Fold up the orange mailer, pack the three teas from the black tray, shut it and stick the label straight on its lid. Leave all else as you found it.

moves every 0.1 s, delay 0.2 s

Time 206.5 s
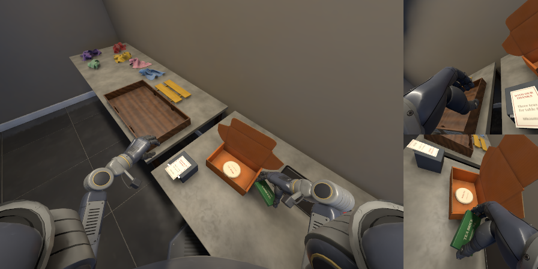C550 R568650297488598485466511593096t515489623i521600626m504600625r488600622l473593608e561626215 L448631337524583551463556426030t515476625i521431625m504431625r487430622l472428609e427625220 E500552

R469499525504486499500
R469499526505487499500
R470499526505487498500
R473498529506487498500
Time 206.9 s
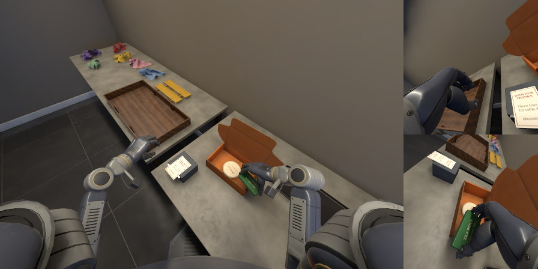C550 R554650308493599487445507584096t515489623i521600626m504600625r488600622l473593608e562630225 L448631337524583551463556426030t515476625i521431625m504431625r487430622l472428609e427625219 E500552

R476498532507488497500
R480498533507489497500
R485498530507490497500
R492499518
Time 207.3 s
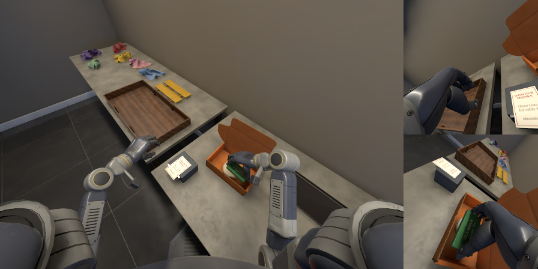C550 R542649321499600495431503572096t515489623i521600626m504600625r488600622l473593608e555634239 L448631337524583551463556426030t515476625i521431625m504431625r487430622l472428609e427625219 E500552

R498499505
hold
hold
hold
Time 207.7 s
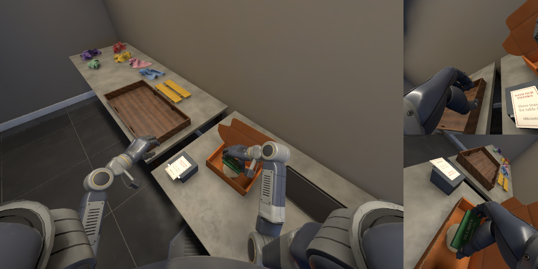C550 R539649328501600500426501567096t515489623i521600626m504600625r488600622l473593608e550634247 L448631337524583550463556426030t515476625i521431625m504431625r487430622l472428609e427625219 E500552

hold
R503517502
R506534504
R507539505t500521504m499491501
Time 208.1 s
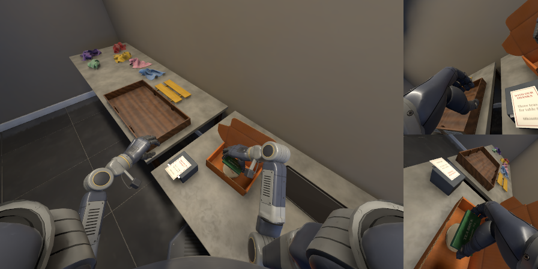C550 R540650329501600500426501567096t515489623i521600626m504600625r488600622l473593608e550634247 L448631337524583550463556426030t515476625i521431625m504431625r487430622l472428609e427625219 E500552

R506536505
R504530503
R503522501
R502515500
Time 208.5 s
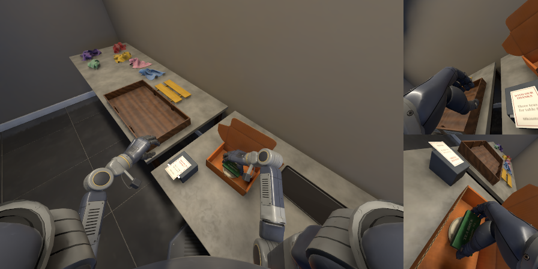C550 R542666331501600499426501567096t516489623i521600626m503599625r488599622l473594608e553634243 L448631337524583550463556426030t515476625i521431625m504431625r487430622l472428609e427625219 E500552

R501511500
R501506500
R501503499
hold
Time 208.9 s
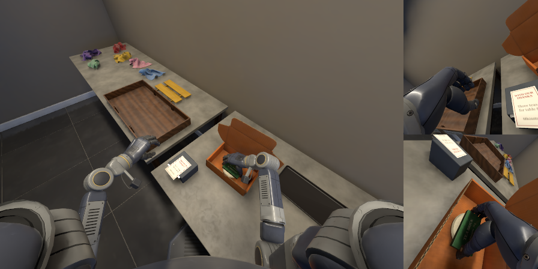C550 R543673332501600500426501567096t516488623i521600626m503599625r488599622l473594607e554634242 L448631337524583551463556426030t515476625i521431625m504431625r487430622l472428609e427625219 E500552

Rt498521504m501492500r500497500
R501500500500500500500
hold
hold
R500500499
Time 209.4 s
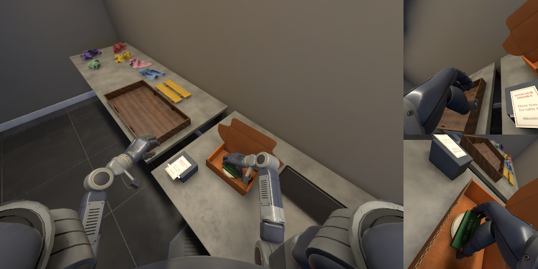C550 R543672332501600500426501567096t516488623i521600626m504599625r488599622l473594607e554634242 L448631337524583551463556426030t515476625i521431625m504431625r487430622l472428609e427625219 E500552

R500499499
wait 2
Rt498521504r500496501
Rt498520504i500491502
R501500499t499509502i500496501m500496500r500498500l500501500
Rt501500500i500501500m500501500r500500499
Rt501499499i500502500m500502500r500502500l500501499
Rt500497498i500502499m500503500r500503500l500502499
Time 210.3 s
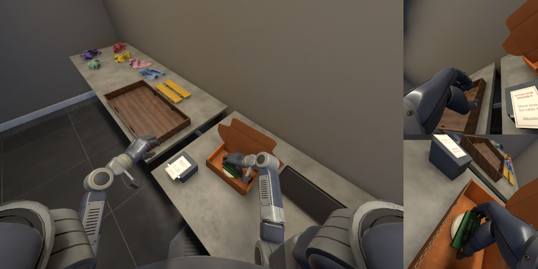C550 R543672332501600500426501567096t515488623i521600626m504599625r488599622l472595607e554634242 L448631337524583551463556426030t515476625i521431625m504431625r487430622l472428609e427625219 E500552

Rt500495498i500503499m500504500r500504500l500504498
Rt500493496i500512495m500510497r500510497l500508496
Rt500495497i500514494l501509495
Rt500500499i500508496r500507498l500509495
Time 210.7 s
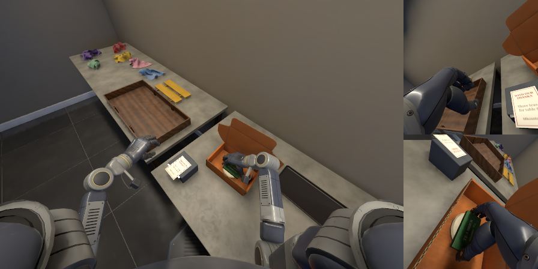C550 R543672332501600500426500567096t515484621i521601626m504602625r488602621l472597606e554634242 L448631337524583551463556426030t515476625i521431625m504431625r487430622l472428609e427625219 E500552

Rt500503501i500502498l499507496
Rt500503502
Ri500502498
Ri500503498
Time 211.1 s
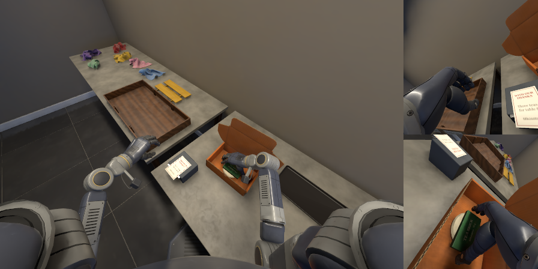C550 R543673332501600500426501567096t515481619i521610623m504611622r488611619l473607601e554634242 L448631337524583550463556426030t515476625i521431625m504431625r487430622l472428609e427625219 E500552

hold
hold
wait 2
R500491499
R499479497
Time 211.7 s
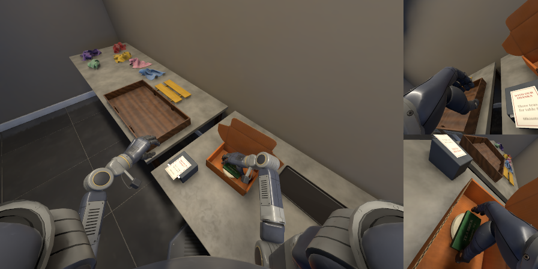C550 R543673332501600500426501567096t515483621i521607624m504611622r488612619l472609599e554634242 L448631337524583550463556426030t515476625i521431625m504431625r487430622l472428609e427625219 E500552

R497468495
R494461493
R492462491
R491468489
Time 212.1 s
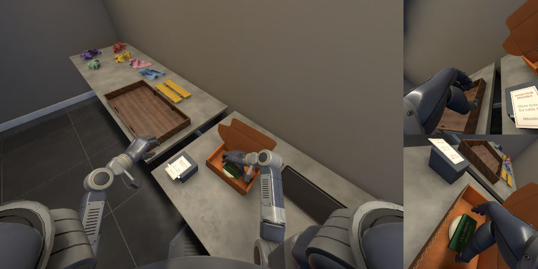C550 R542664331501600500426500567096t515483621i521607624m504611622r488612619l472609599e553634243 L448631337524583550463556426030t515476625i521431625m504431625r487430622l472428609e427625219 E500552

R499478481497504503500
R513489470494510508500
R529497460492518511500
R542499452490524513500
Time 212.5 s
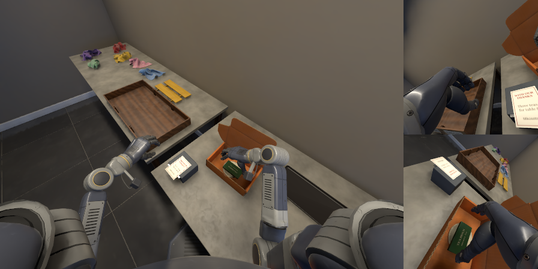C550 R540651326499600499428500569096t515483621i521607624m504611622r488612619l472609599e553634243 L448631337524583550463556426030t515476625i521431625m504431625r487430622l472428609e427625219 E500552

R547499451490526511500
R547499456492526508500
R545500461494525505500e495481457
R544500463495525502500
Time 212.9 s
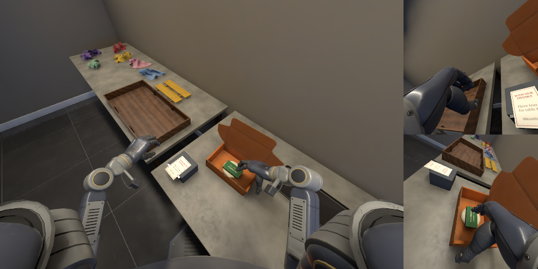C550 R555650306480597489454500589096t515483621i521607624m504611622r488612619l472609599e561629222 L448631337524583551463556426030t515476625i521431625m504431625r487430622l472428609e427625219 E500552

R545501468496527499500
R546502473496528497500
R545504481497528495500
R541506491497528493500
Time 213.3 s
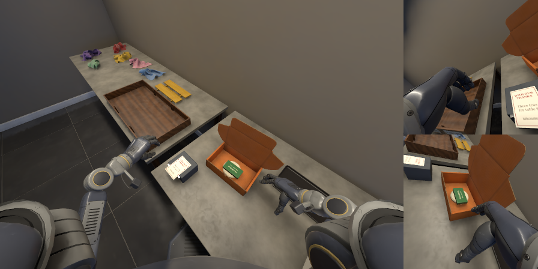C550 R574649291472596492492506600096t515483621i521607624m504611622r488612619l472609599e556621206 L448631337524583550463556426030t515476625i521431625m504431625r487430622l472428609e427625220 E500552

R534508503497527492500
R526509513498526490500
R522511519498524489500
R521511523498523489500
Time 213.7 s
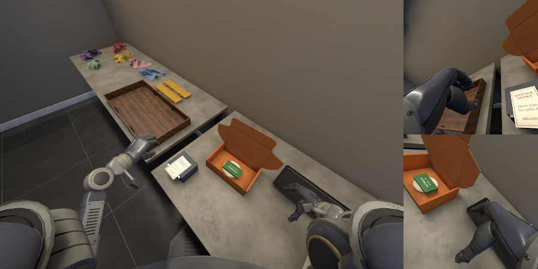C550 R592652287479598499535509593096t515483621i521607624m504611622r488612619l472609599e549621205 L448631337524583551463556426030t515476625i521431625m504431625r487430622l472428609e427625220 E500552

R520511523498521489500
R518509520499519490500
R512506514499513493500
R505502506500505496500
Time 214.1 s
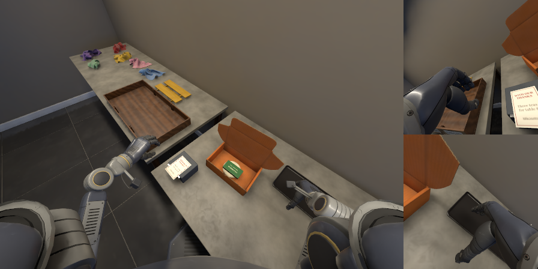C550 R602657295494600500566504575096t515483621i521607624m504611622r488612619l472609599e548625212 L448631337524583551463556426030t515476625i521431625m504431625r487430622l472428609e427625220 E500552

hold
hold
R500501499t500501500r500499500l500499501
R500506499t500505503i500494502m500496503r500495503l500493505
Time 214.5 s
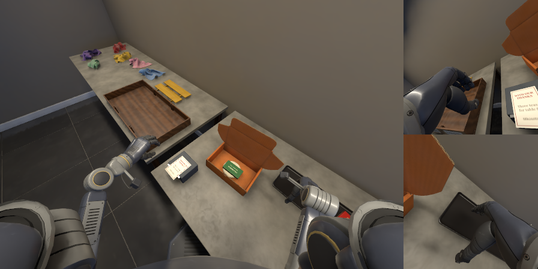C550 R606659299501600500574499567096t515483621i521607624m504611622r488612619l472609599e548627215 L448631337524583550463556426030t515476625i521431625m504431625r487430622l472428609e427625219 E500552

R499513499
R499517498i500494501m500495502r500496502
R500518498t500505502m500494501r500494501
R500517498i500501499m500495500
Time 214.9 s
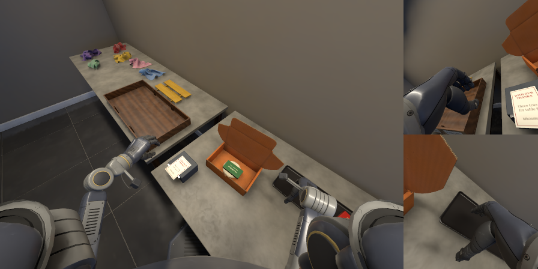C550 R606662299501600500574499567096t515486622i521601626m504609624r488608621l471604603e548626214 L448631337524583551463556426030t515476625i521431625m504431625r487430622l472428609e427625219 E500552

R500516498m500494500r500495500l500503498
R500514499t499505501m500495500r500496500
R500512499t499506500m500494500r500496500
R500510499i501509497m500494500r500496500l500502499
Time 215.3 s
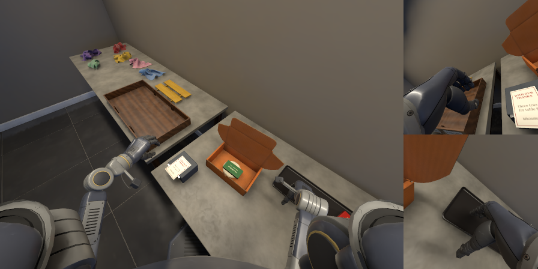C550 R606668299501600500574499567094t516490624i521595627m504603625r488603622l472602604e548625213 L448631337524583551463556426030t515476625i521431625m504431625r487430622l472428609e427625220 E500552

R500510499t500504500m500495500r500496500l500502499
R501509500t500505500m500495500r500496500
R501507500t500506500m500495500r500496500
R500504499m500495500r500496500
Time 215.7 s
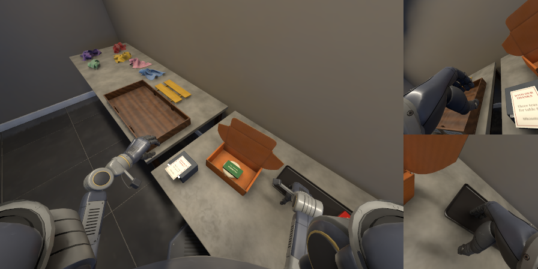C550 R605674298501600500574499567085t515497624i521598626m504595625r488597622l471606601e547625212 L448631337524583551463556426030t515476625i521431625m504431625r487430622l472428609e427625219 E500552

Rt500505500i500504499m500495500r500496500
Rt500505500m500495500r499496500
Rt500505500m500495500r499495500
Rt500504500m500495500r500495500
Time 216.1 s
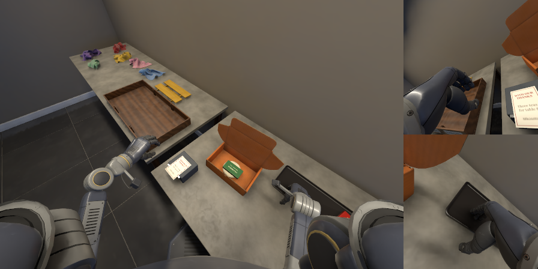C550 R606676298501600500574499567077t515503624i521600626m504590625r488593622l471607601e547625212 L448631337524583551463556426030t515476625i521431625m504431625r487430622l472428609e427625219 E500552

Rt500504500m500495500r500495500
Rt500504500m500495500r500495500
Rt500504500m500495500r500495500
Rt500504500m500495500r500495500
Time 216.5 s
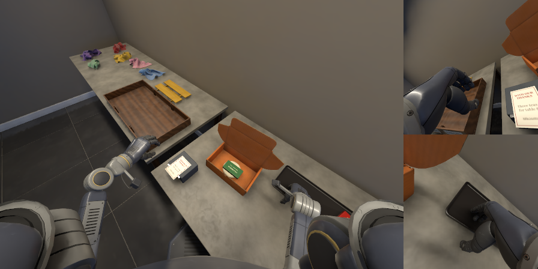C550 R606676298501600500574499567070t515509624i521603625m504583625r487586622l471607601e547625212 L448631337524583551463556426030t515476625i521431625m504431625r487430622l472428609e427625219 E500552

Rm500495500r500495500
Rt500503500m500495500r500495500
Rm500495500r500495500
Rt500502500m500495500r500495500
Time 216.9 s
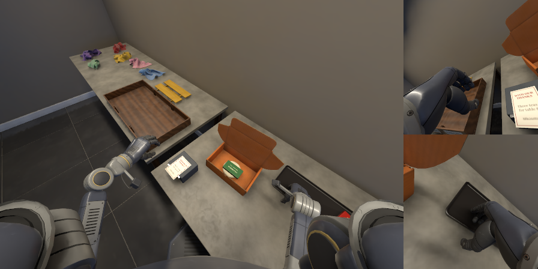C550 R606676298501600500574499567062t515513624i521603625m504577625r487580622l471607601e547625212 L448631337524583551463556426030t515476625i521431625m504431625r487430622l472428609e427625219 E500552

Rt500502500m500495500r500495500
Rt500502500m500495500r500495500
Rt500502500m500495500r500495500
Rt500502500m500495500r500495500
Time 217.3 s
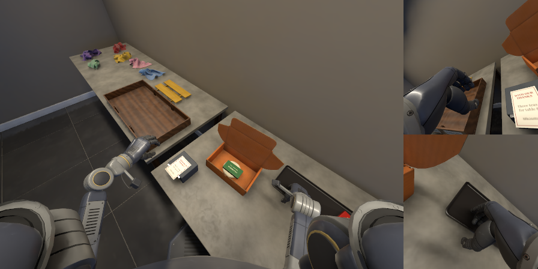C550 R606676298501600500574499567057t515515624i521603625m504571625r487574622l471607601e547625212 L448631337524583551463556426030t515476625i521431625m504431625r487430622l472428609e427625219 E500552

Rt500497500m500495500r500495500
Rm500495500r500495500
Rm500495500r500495500
Rm500495500r500495500
